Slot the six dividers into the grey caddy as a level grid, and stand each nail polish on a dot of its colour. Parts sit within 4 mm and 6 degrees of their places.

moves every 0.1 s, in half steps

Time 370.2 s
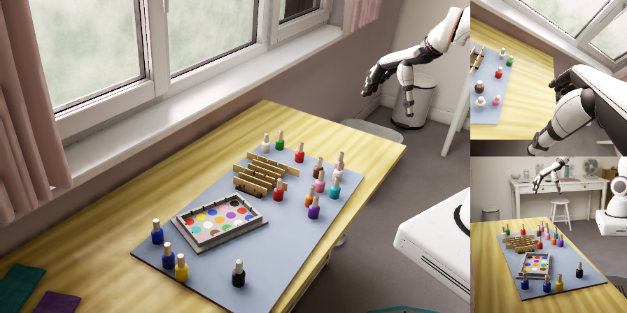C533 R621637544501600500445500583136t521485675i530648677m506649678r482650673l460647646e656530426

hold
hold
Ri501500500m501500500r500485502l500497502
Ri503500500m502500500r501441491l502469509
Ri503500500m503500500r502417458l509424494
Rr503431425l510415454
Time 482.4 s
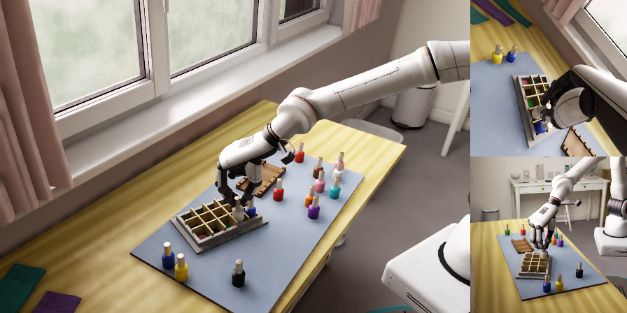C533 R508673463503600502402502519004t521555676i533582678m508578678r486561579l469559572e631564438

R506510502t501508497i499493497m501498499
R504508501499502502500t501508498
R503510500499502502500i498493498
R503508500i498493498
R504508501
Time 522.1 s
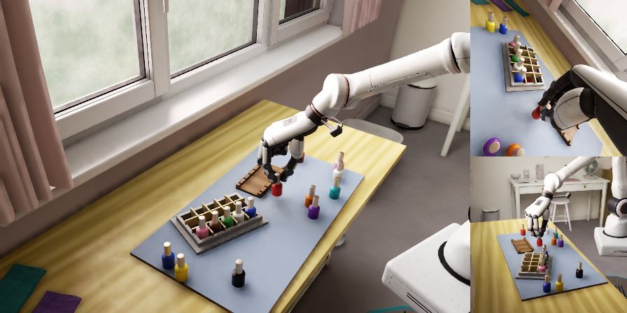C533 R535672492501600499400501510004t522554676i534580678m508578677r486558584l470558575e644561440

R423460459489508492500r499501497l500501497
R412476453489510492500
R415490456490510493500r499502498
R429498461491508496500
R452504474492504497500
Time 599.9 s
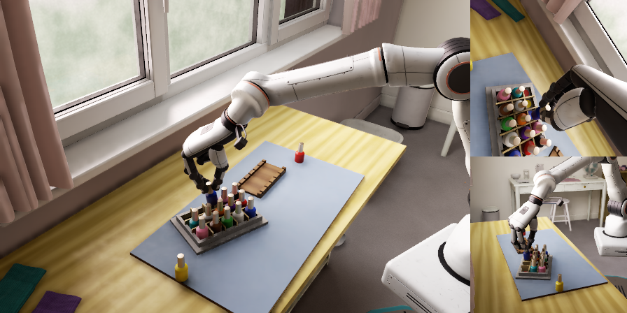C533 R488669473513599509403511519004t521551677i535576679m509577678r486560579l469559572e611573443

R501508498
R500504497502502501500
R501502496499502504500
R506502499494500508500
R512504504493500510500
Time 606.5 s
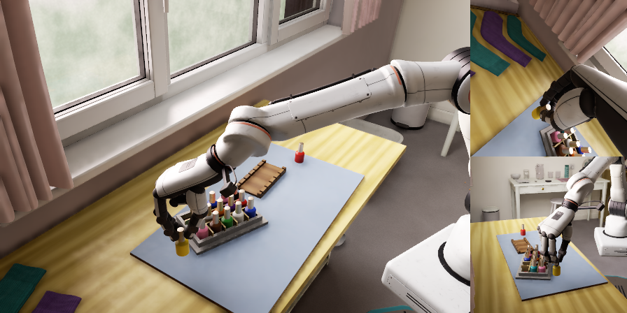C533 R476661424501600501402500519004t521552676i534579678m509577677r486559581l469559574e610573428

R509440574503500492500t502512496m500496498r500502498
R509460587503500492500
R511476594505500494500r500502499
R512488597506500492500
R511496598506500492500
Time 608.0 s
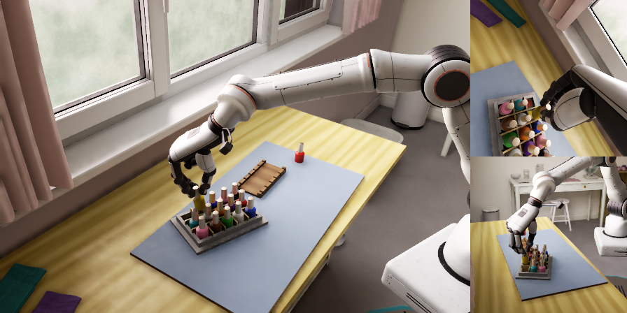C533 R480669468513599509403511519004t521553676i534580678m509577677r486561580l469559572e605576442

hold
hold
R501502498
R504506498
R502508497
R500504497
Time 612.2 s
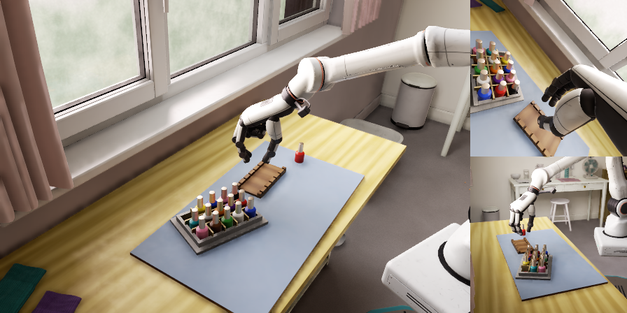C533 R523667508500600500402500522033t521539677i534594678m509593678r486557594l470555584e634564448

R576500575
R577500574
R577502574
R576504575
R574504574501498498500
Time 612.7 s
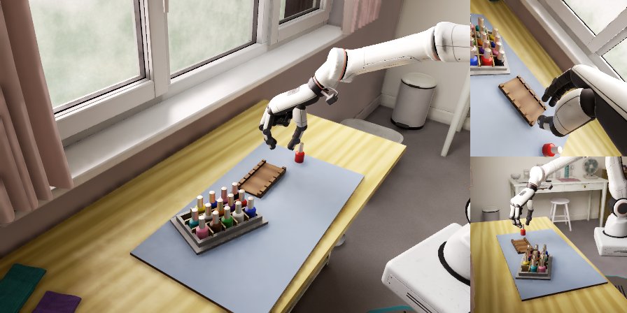C533 R543668529499600500402499521033t521539677i534594678m509593678r486557594l470555584e638564452

R573506573
R566506562
R556510552
R538510536
R523510523
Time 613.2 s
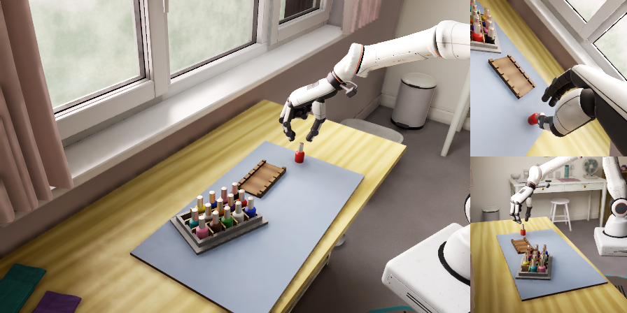C533 R559670545499600500402499520033t521539677i534594678m509593678r486557594l470555584e640566459

R511506508
hold
hold
hold
R501498498500498500500
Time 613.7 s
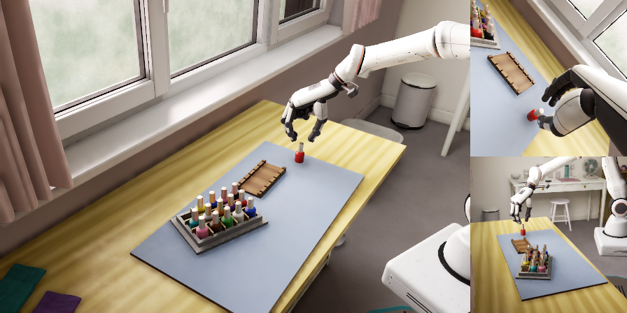C533 R561671546500600500402500520033t521539677i534594678m509593678r486557594l470555584e640566460

R501500498t500503500i500496500m500497500
R500512500t500505500i500494500m500495500
R501526498i500494500m500495500
R501534498t500504500i500494500m500495500
R501530498t500504500i500494500m500495500
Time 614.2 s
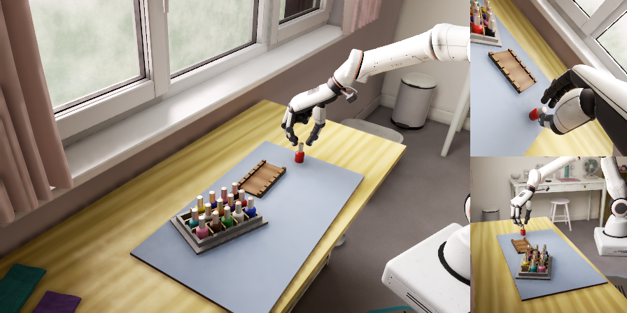C533 R560676546500600500402500519022t522544677i534587678m509588678r486557594l470555584e639567462

R501520498t500504500i500494500m500495500
R503510500t500504500i500494500m500495500
Rt500504500i500494500m500495500
Rt500504500i500494500m500495500
R501498498t500499500i500499499m500495500
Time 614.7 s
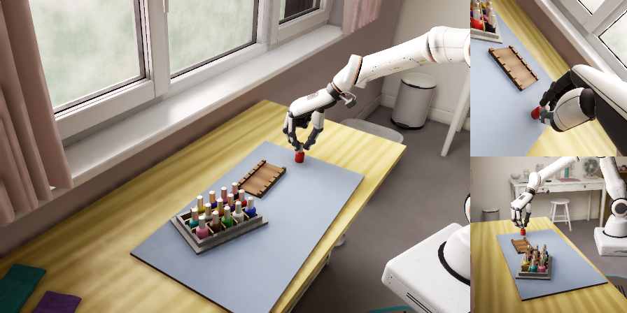C533 R561679546500600500402500519009t522549677i534579679m509580678r486557594l470555584e638567463

Rt500499500m500495500
Rt500503500i499496499m500500499
Rt501509498i499494499m500499498r500500498l500500499
Rt501513497i498492499m500498498r500500496l501501496
Rt501509497i499494498r500500496
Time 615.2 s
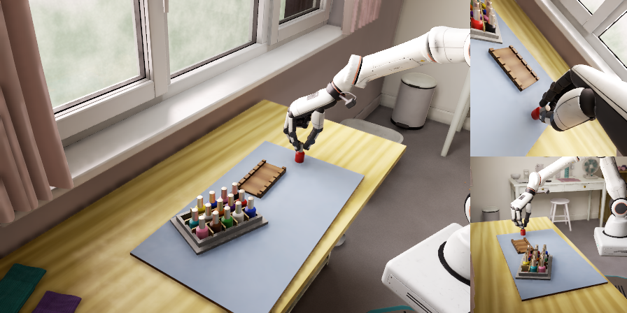C533 R560679546500600500402500519005t521550677i534577679m509577677r486557592l470556583e638567463

Rt501509497i498493498m500497499r500500496l501501496
Rt502510497r500500496l501501497
Rr500500496l501501497
Rr500501496l500501497
Rr500501496l500501497
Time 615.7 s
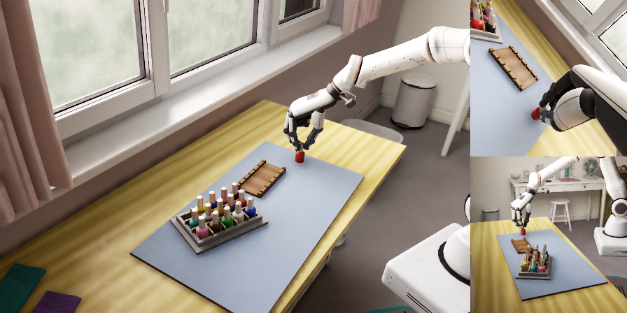C533 R560679546500600500402500519005t521550677i534577679m509576677r486557586l470557577e638567463

R500498497
Rr499501496l500501497
R501500498
hold
Rr500502499l500501499
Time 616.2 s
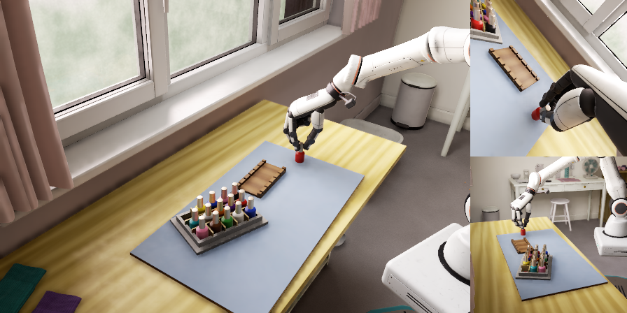C533 R560679546500600500402500519005t521550677i534577679m509576677r486558581l469559573e638567463

R501490498t503512497i498492497m500496499r500502499
R501472498t502510497i499493497m500497499
R496446495r499502499
R491422488t502510497
R478410476t502511497
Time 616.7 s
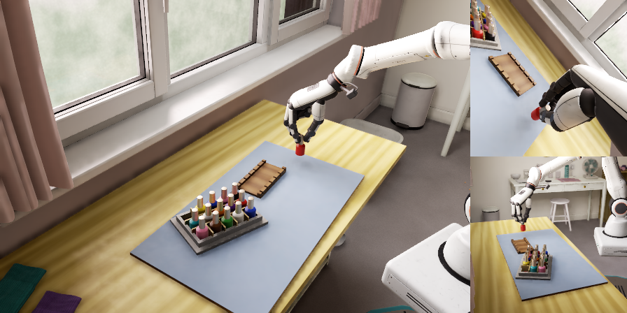C533 R559669544500600500402500519004t521550676i535577679m509576677r485561580l469560572e640566459

R465408463t503513496i497492497m499496498
R452418451t503514496
R444430442
R437446434i498491497m500496498
R430456430
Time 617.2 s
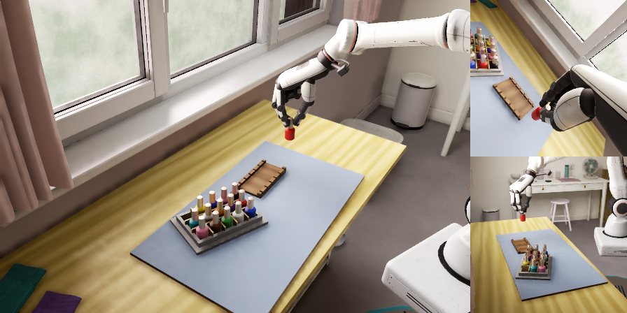C533 R545649531500600501402500519004t521551676i534577679m508575677r485561579l469560572e641563449

R427468427
R424476425
R424482425
R426488426
R426492426
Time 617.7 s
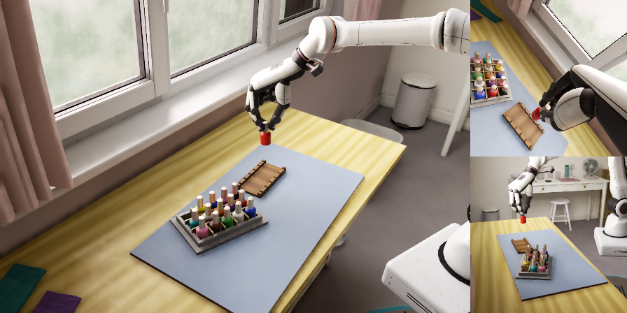C533 R524643511501600501402501519003t521552676i535577679m508575677r485561579l469560572e638563445

R424494425499500502500
R424498425
R424498425
R424498425
R426496426
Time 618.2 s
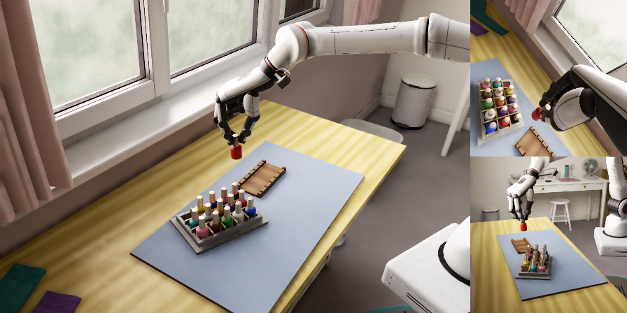C533 R503643491501600500402501519003t521552676i535577679m508575677r485561579l469560572e629565444

R426496426
R426496426
R427504427
R429518428
R439542438
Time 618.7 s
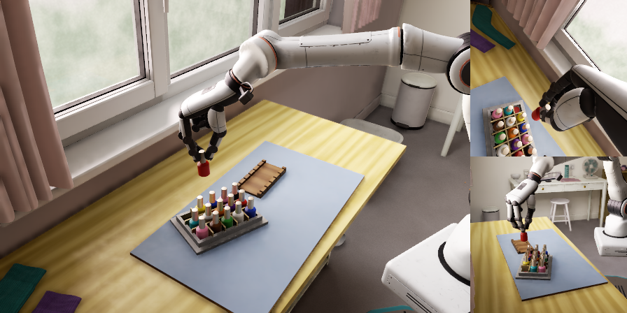C533 R482645471501600500402501519003t521552676i535577679m508575677r485561579l469560572e615570443

R454570455i497489496
R472586474
R488584489
R498566496
R503546500
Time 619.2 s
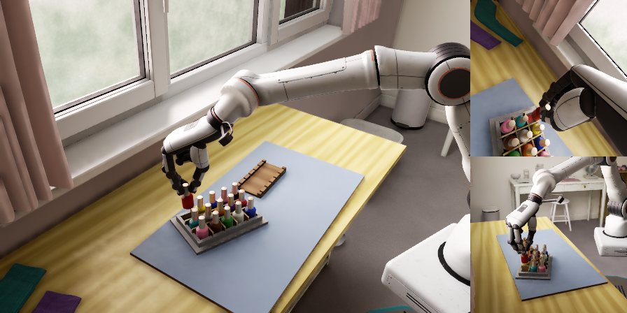C533 R474665463501600500402501519003t521552676i535577679m508575677r485561579l469560572e607575442

R503526500
Rt503511497i497490497m500497499
R504500501t502508498i497491497m500499499
hold
hold
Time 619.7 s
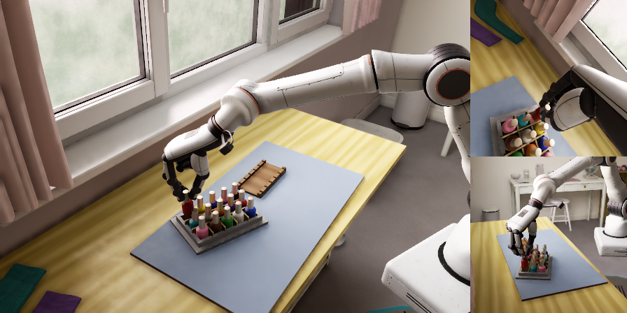C533 R474668463500600500402500519004t521551677i534577679m508575676r485561579l469560572e606575442

Ri498492497m500499500
hold
R502496501
hold
hold
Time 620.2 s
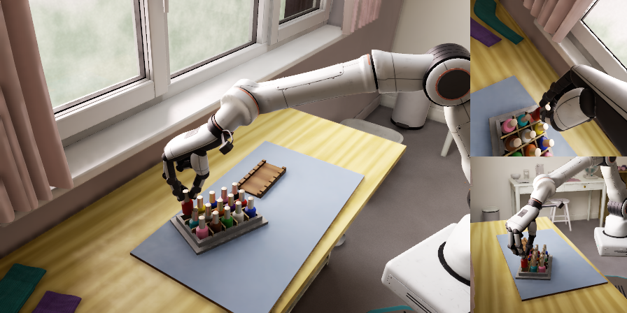C533 R474668464500600500402500519004t521551677i534577679m508575677r485561579l469560572e606575442

hold
R503500500
R501504498
R501508496
R501506496
R501502498
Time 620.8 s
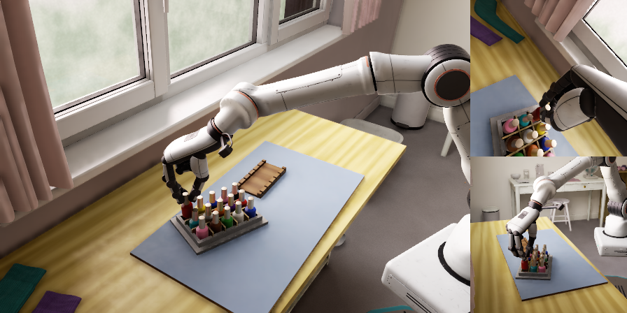C533 R474670463500600500402500519004t521551677i534577679m508575677r485561579l469560572e606576442

R502502501
R504504501
R508506499
R510504497
R507506498
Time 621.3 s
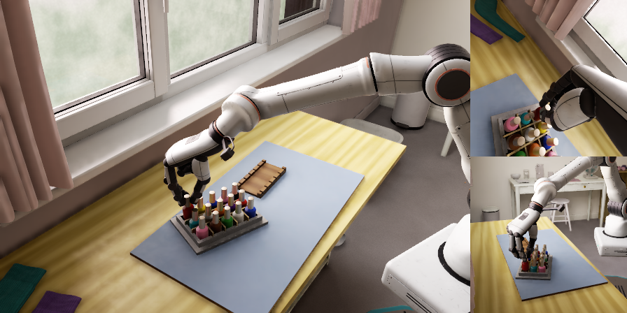C533 R475672463500600500402500519004t521551677i534577679m508575677r485561579l469560572e606576442

R506508499
R503510500
R502508501
R500508500
R500508500
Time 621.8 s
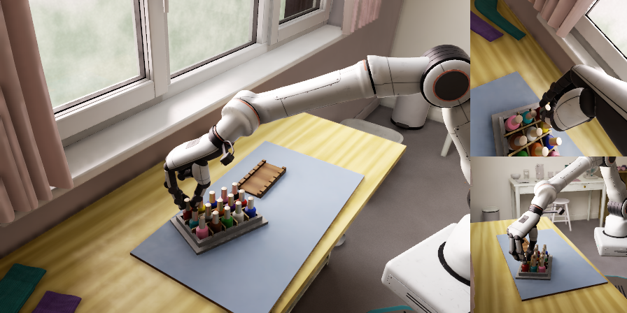C533 R475675463500600500402500519004t521551677i534577679m508575677r485561579l469560572e605576442

R500508500
R502508501
R503504500
hold
hold
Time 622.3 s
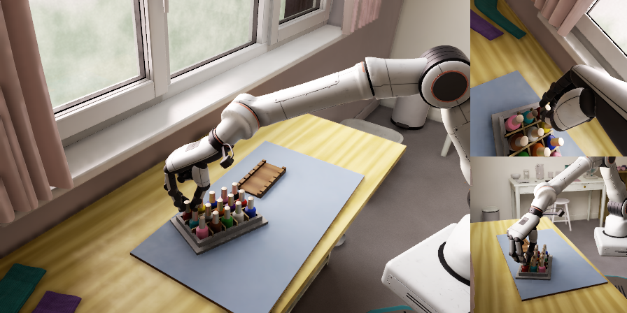C533 R475677463500600500402500519004t521551677i534577679m508575677r485561579l469560572e604577442

hold
R503500500500498500500t501504499i499496499
R503500500500494500500t500499500i500501500m500501500
R502500501500494500500
R500500500500496500500t500498500i500502500m500502500
R501496498500496500500t500498500i500502500m500503500
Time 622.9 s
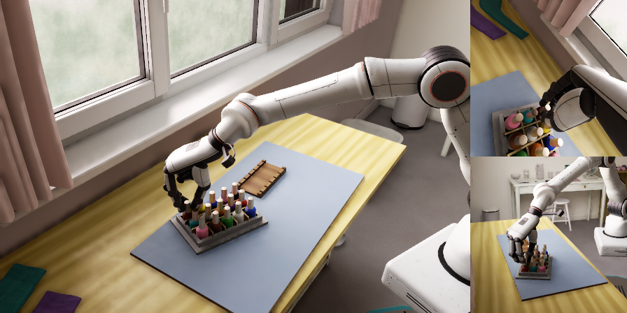C533 R474677463500600500401500516008t521549677i534579679m508576677r485561579l469560572e604577443

R503490500t500497500i500503500m500504500
R503476500t500492500i499513500m500511501r500500504l500500503
R503458500t501488500i499514499m500516501r500499506l501497507
R506430502t501485500i499516499m500519501r501495507l502495506
R515410506t500484500i500516499m501518500r500497507l501497506
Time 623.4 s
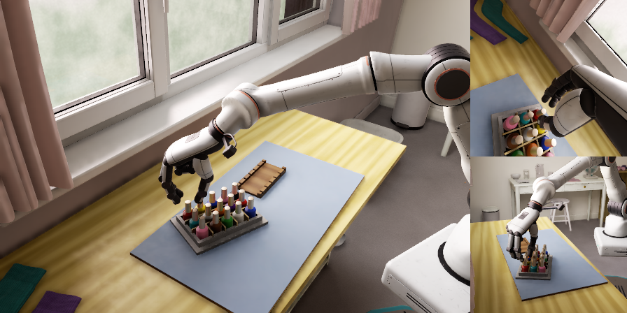C533 R475668463500600500401500514037t521536677i533594678m508594678r486559586l469557578e607575442

R538410519t500490500r500501505l500500504
R563424533t500496500r500501505l500501504
R583448546r500500503
R591468549
R588486547r500499502l501499501
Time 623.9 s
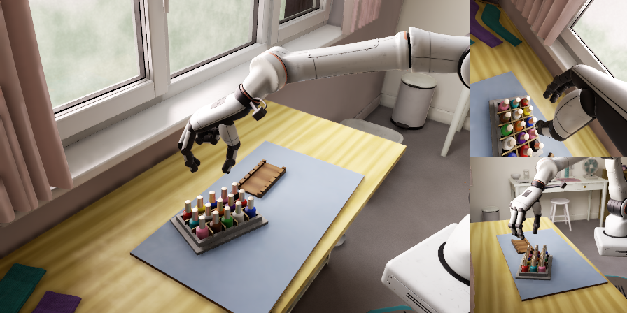C533 R491651472499600500401499515058t521527677i534606678m509606677r486558592l469556584e623567442

R575496540
R555500530
R538500519
R518500509
R508500503
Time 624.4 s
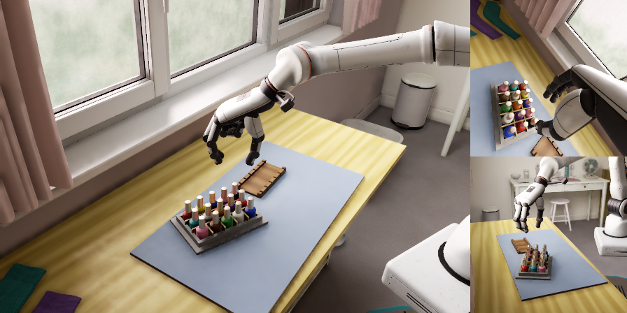C533 R504651479500600500401500514058t521527677i534606678m509606677r486557594l470555584e632564441

hold
hold
hold
hold
hold
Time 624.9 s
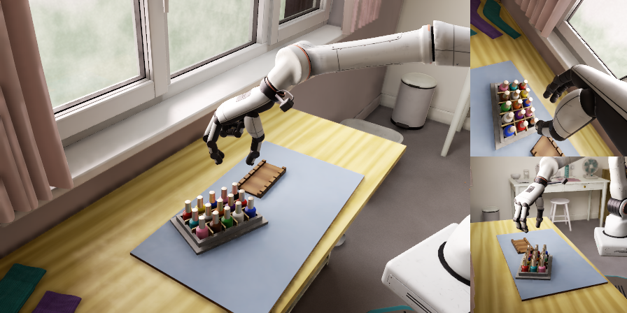C533 R504651479500600500401500515058t521527677i534606678m509606677r486557594l470555584e632564441

hold
hold
hold
hold
hold
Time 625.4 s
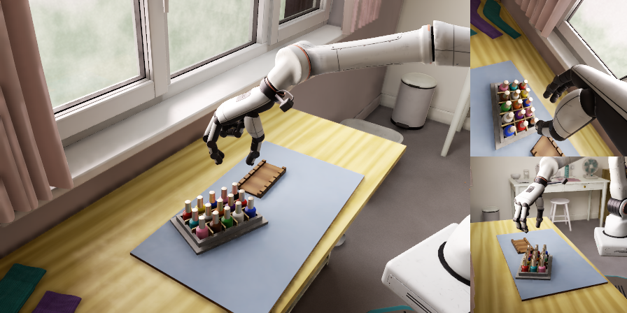C533 R504651479500600500401500514058t521527677i534606678m509606677r486557594l470555584e632564441

done
